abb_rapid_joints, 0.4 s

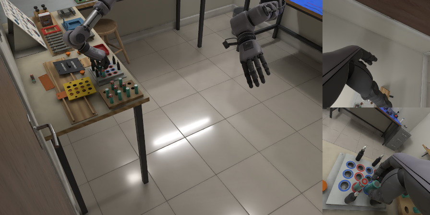R joints 5 29 58 56 -95 -139, 260 -447 865, -2 -1 -100, -48 88 0, 24, tips 15 27 124, 22 66 125, 5 66 125, -11 40 61, -28 40 54. L joints -10 20 122 159 57 -169, 480 332 1126, 34 53 -78, -92 2 -39, 96, tips 15 12 123, 26 -105 124, 5 -106 125, -16 -106 122, -40 -102 103. Torso joints 706. Base. Camera 1366 306 1778, -68 -25 -69, -33 94 -2
T_ROB_R: MoveAbsJ [4.8,28.5,57.8,55.9,-95.2,-138.5], vmax, fine, tool0;
T_ROB_R: g_MoveTo 23.8;
T_ROB_R: Set_thumb [14.6,27.0,124.2];
T_ROB_R: Set_index [22.1,65.7,125.5];
T_ROB_R: Set_middle [5.0,65.8,125.2];
T_ROB_R: Set_ring [-11.5,40.5,60.6];
T_ROB_R: Set_little [-27.6,39.6,54.0];
T_ROB_L: MoveAbsJ [-9.9,19.8,122.1,158.7,56.6,-169.4], vmax, fine, tool0;
T_ROB_L: g_MoveTo 96.0;
T_ROB_L: Set_thumb [15.0,12.0,123.1];
T_ROB_L: Set_index [25.9,-105.4,124.4];
T_ROB_L: Set_middle [5.0,-106.2,125.3];
T_ROB_L: Set_ring [-16.1,-106.3,121.7];
T_ROB_L: Set_little [-39.7,-102.0,103.2];
Set_torso [705.8];
Set_base [0.0,0.0,0.0];

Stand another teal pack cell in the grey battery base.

T_ROB_R: MoveAbsJ [0.4,31.4,67.9,60.3,-97.7,-132.4], vmax, fine, tool0;
T_ROB_R: g_MoveTo 21.4;
T_ROB_R: Set_thumb [14.5,29.0,124.2];
T_ROB_R: Set_index [22.1,64.7,125.4];
T_ROB_R: Set_middle [5.0,65.1,125.2];
T_ROB_R: Set_ring [-11.5,40.1,65.0];
T_ROB_R: Set_little [-27.5,38.3,58.9];
Set_base [0.1,0.1,0.0];
